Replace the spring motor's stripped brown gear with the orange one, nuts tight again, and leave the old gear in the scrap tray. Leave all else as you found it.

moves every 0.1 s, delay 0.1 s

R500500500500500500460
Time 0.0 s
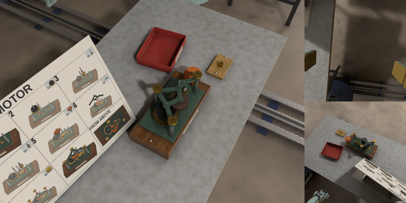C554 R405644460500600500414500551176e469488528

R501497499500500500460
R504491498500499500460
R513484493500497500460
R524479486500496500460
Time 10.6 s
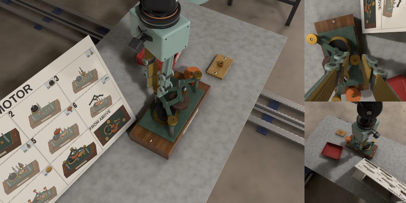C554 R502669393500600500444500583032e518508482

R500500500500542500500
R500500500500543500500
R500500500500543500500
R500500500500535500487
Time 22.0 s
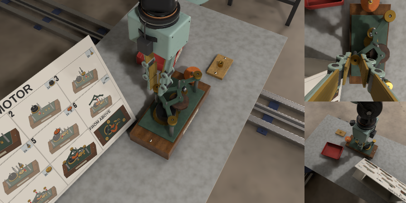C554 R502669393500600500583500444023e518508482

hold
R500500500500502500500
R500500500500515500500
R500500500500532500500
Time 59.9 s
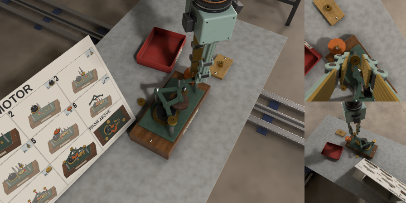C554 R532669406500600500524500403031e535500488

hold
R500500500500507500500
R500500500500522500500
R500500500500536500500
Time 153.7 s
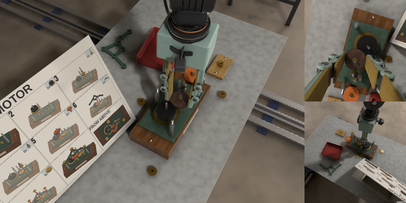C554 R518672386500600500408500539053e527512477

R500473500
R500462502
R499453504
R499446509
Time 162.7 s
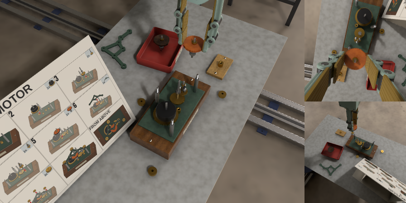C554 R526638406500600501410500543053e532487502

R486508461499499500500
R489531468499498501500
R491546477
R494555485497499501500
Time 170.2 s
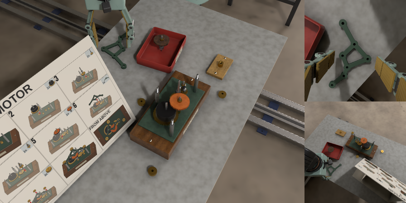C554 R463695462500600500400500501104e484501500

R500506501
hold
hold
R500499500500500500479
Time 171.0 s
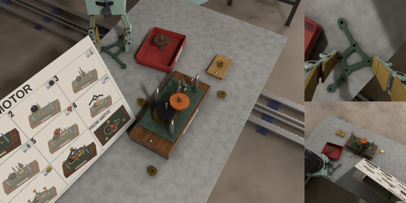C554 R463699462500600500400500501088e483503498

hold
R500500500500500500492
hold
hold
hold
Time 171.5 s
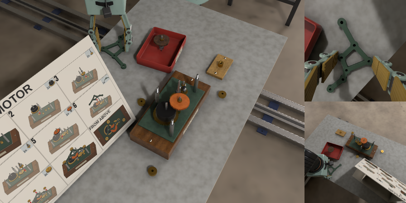C554 R463699462500600500400500501088e483503498

hold
R500494499
R501486498
R504472495500502500500
R508462489500504500500
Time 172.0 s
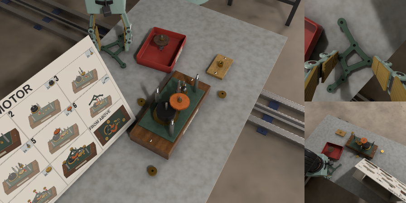C554 R463696462500600500400500501088e484502500

R514458479501506500500
R520460470501506500500
R524466463501506499500
R526469459500506499500
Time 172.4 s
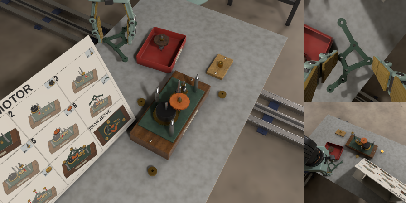C554 R469681454499600500400499508088e493492505

R527474457499506499500
R528477456499506499500
R529480456498506499500
R529482455498506499500
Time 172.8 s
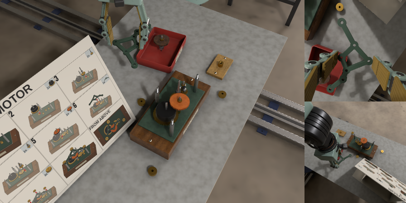C554 R480669437499600501401499517088e504491503

R530484455498506499500
R530485455499506499500
R530486454499506499500
R530487453498506499500
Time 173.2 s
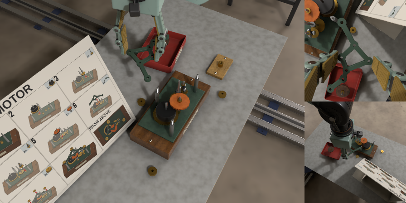C554 R492662418499600501403499526088e513493497

R530489453498506499500
R529492454498506500500
R526495460498505500500
R521500468498504499500
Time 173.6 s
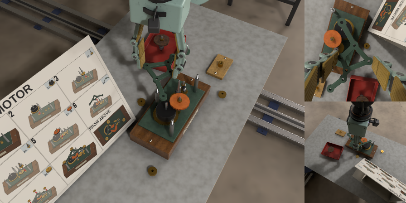C554 R504657399499600502406499535088e520500489

R512505482498503499500
R504509493
R500506499
R499502500
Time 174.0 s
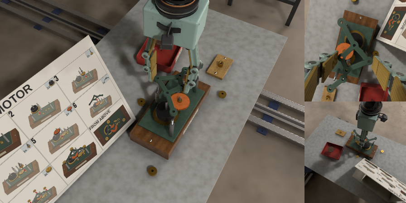C554 R511659390499600501408499539088e523505484

hold
hold
hold
R501501501
R501503501
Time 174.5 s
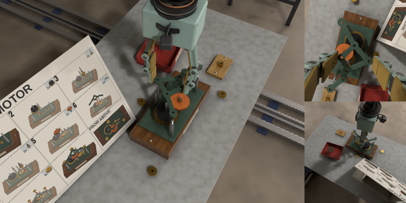C554 R510659390500600500408500539088e523505484

R500505501
R500505500
R500505500
R500504500
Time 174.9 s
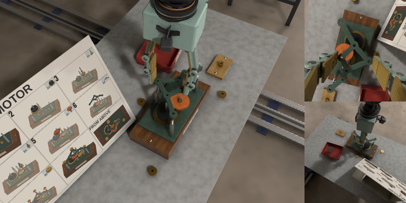C554 R510661390500600500408500539088e523506483

R500504500
R500504500
R500505500
R500505500
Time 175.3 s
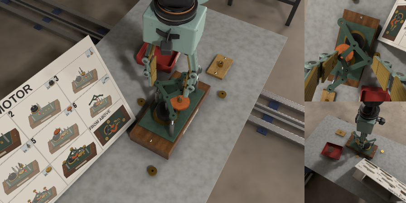C554 R510664390500600500408500539088e523507482

R500505500
R500504500
R500504500
R500504501
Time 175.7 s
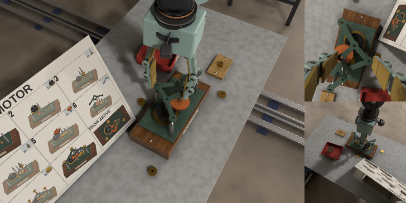C554 R510666390500600500408500539088e523508481

R500505500
R500505500
R500505500
R500505500
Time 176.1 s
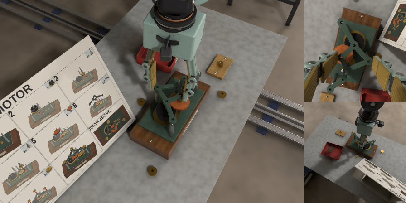C554 R510668390500600500408500539088e523509480

R500504500
R500504500
R500504500
R500505500
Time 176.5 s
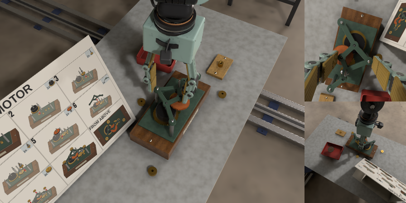C554 R510670390500600500408500539088e523510479

R500505500
R500504500
R500499500
hold
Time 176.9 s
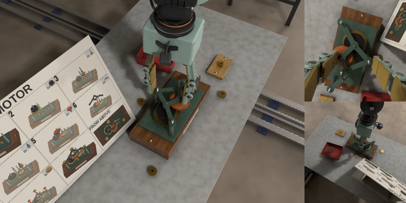C554 R510672390500600500408500539088e522511479

hold
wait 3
R501500500500500500513
hold
hold
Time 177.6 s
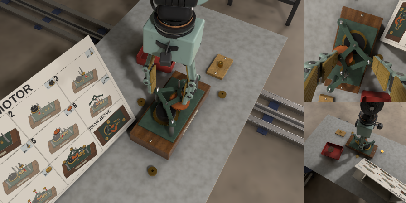C554 R511672390500600500408500539088e522511479

hold
hold
hold
hold
hold
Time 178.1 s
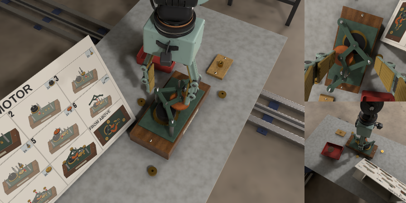C554 R511672390500600500408500539101e523511479

R500497500
R500492500
R500483500500502500460
R501474501500507500460
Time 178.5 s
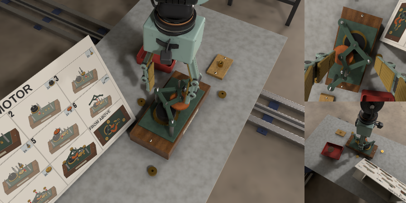C554 R511670390500600500408500539101e523510479

R506466503500512500460
R515463506500515500460
R526469511500517500464
R536483515501518500500
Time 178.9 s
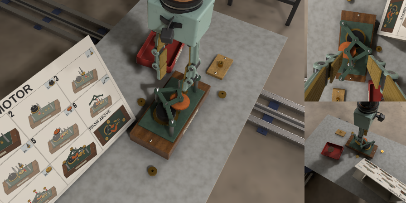C554 R515656392500600499416500555056e525503486

R542498518501518500500
R543510518501518500500
R541518519501518499500
R538522517501518499500
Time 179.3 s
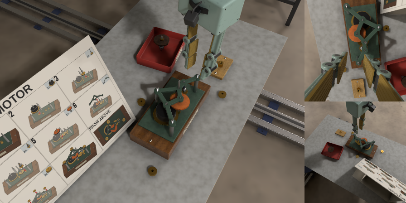C554 R532656399499600499434500575042e534497491

R536526516501518499500
R535529515501518499500
R532533514500518499500
R529537513500517499500
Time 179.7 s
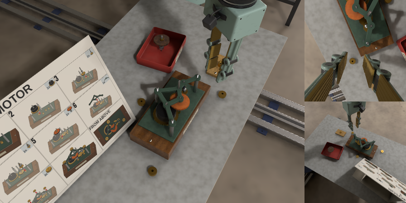C554 R547667405499600500456499590042e543498489

R523538510500517499500
R516539507500516499500
R509534504500513498500
R505524502499508499500
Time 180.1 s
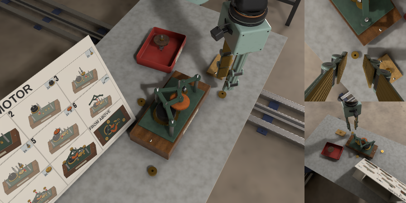C554 R555683409499600500479499598042e549505483

R501514501499504499500
hold
hold
hold
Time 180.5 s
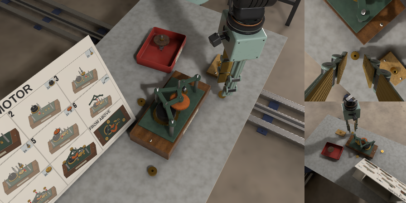C554 R556688410500600500485500599042e550509480

hold
R500506500
R500512500
R500519500
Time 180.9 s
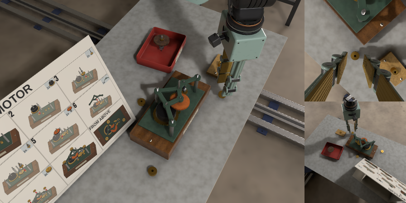C554 R556690410500600500485500599042e550509479

R500521500
R500518500
R500513500
hold
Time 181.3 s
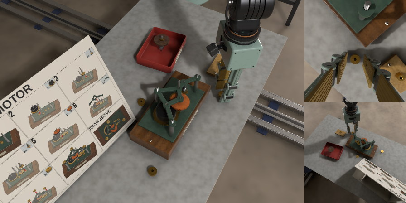C554 R556698410500600500485500599042e550514475

R500501500
hold
R500500500500500500477
hold
hold
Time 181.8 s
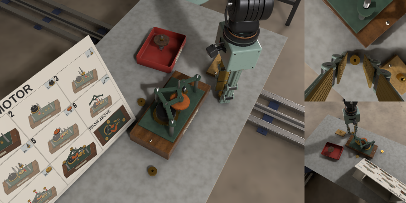C554 R556698410500600500485500599042e550515474

hold
hold
hold
hold
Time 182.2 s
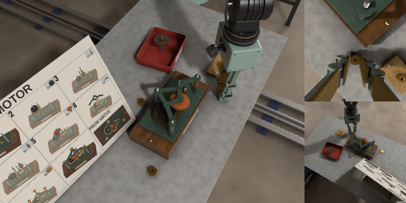C554 R556698410500600500485500599024e550515475

R500500499500500500493
R500500499500500500504
R500500500
hold
hold
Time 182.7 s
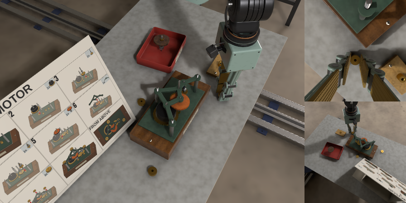C554 R556698410500600500485500599023e550515474

hold
R500494500500497500500
R500488500500493500500
R500481500500488500500
R499479500500483500500
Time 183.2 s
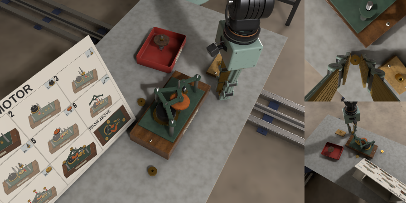C554 R556696410500600500480500598023e550514476

R497478500501481500500
R496478499501481500500
R495479499501481500500
R494479499500480500500
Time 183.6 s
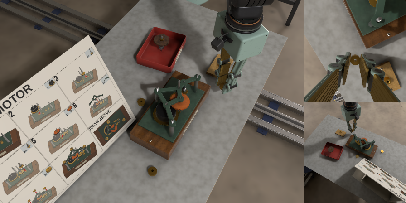C554 R555687410500600500456500590023e549508480

R492479499500480500500
R490480498501481500500
R489481497501481500500
R488481498501481500500
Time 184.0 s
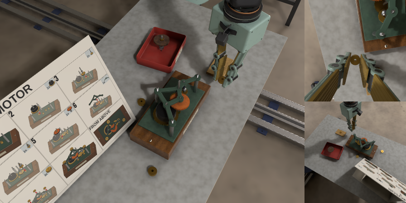C554 R552678409500600500432501573023e547503485

R487483498500481501500
R485484498500481501500
R484484497500481500500
R483485497500481500500
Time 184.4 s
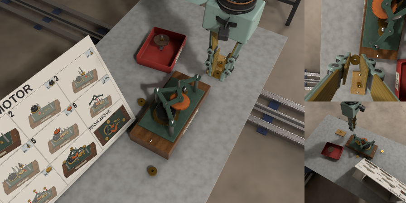C554 R546671408500600500414500551023e543499488

R482487497500481500500
R481490497500481501500
R479492496500481501500
R480494497500481501500
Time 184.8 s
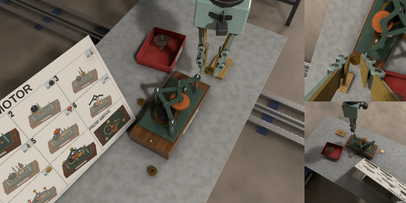C554 R539665407500600500403501525023e539497490

R485498497500486500500
R491502498500491500500
R496503499
R499502500500499501500
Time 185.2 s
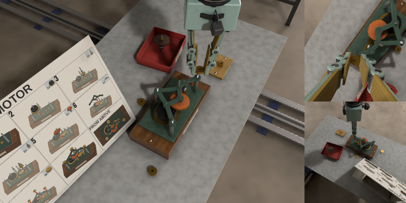C554 R532664406501600500400501504023e535497490

hold
hold
hold
hold
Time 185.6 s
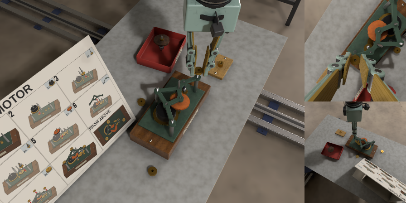C554 R532665406500600500400500503023e535498490

R500502500
R500504500
R500506500
R500506500
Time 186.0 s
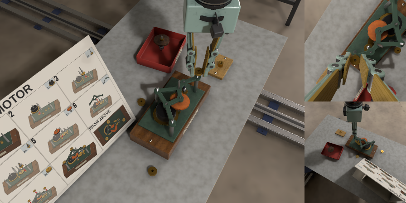C554 R532666406500600500400500503023e535498489

R500505500
R500505500
R500505500
R500505500
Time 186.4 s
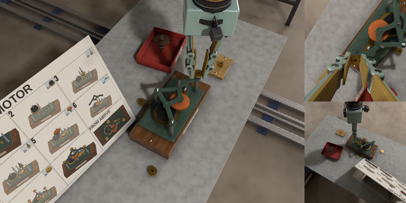C554 R532668406500600500400500503023e535499488

R500500500
hold
hold
hold
hold
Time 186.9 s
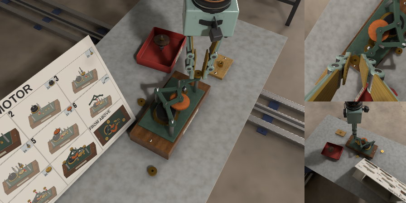C554 R532668406500600500400500503023e535499488

hold
R500500500500517500500
R500500500500534500500
R500500500500542500500
R500500500500541500500
